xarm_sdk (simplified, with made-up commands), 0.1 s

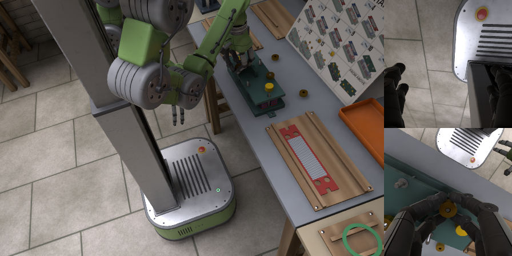R 316 -16 885, 0 0 -100, -49 87 0, 2, tips 19 -9 147, 18 10 147, -18 10 147, -18 -10 147. L 66 215 525, -24 12 -96, -2 -99 -12, 126, tips 18 74 147, 18 -74 147, -18 -74 147, -18 74 147. Base. Camera 21 -769 1601, 7 62 -78, 94 -30 -15
right.set_servo_cartesian([316.5, -15.7, 884.5, -179.8, -0.1, -150.8])
right.set_gripper_position(15)
right.move_thumb(18.6, -8.5, 147.1)
right.move_index(18.4, 9.8, 146.8)
right.move_middle(-18.4, 10.1, 146.7)
right.move_ring(-18.4, -10.2, 146.7)
left.set_servo_cartesian([66.2, 214.7, 525.3, -172.7, 14.1, 0.9])
left.set_gripper_position(850)
left.move_thumb(18.4, 74.0, 146.6)
left.move_index(18.4, -74.1, 146.5)
left.move_middle(-18.4, -74.1, 146.6)
left.move_ring(-18.4, 74.1, 146.5)
base.move(0.0, 0.0, 0.0)

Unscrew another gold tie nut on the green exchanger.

right.set_servo_cartesian([316.9, -16.4, 884.4, -179.8, -0.2, -139.8])
right.set_gripper_position(0)
right.move_thumb(18.6, -8.5, 146.1)
right.move_index(18.4, 3.8, 146.8)
right.move_middle(-18.4, 5.1, 146.7)
right.move_ring(-18.4, -11.2, 146.7)
left.set_servo_cartesian([66.2, 214.8, 525.4, -172.7, 14.2, 0.9])
base.move(0.1, 0.1, 0.0)
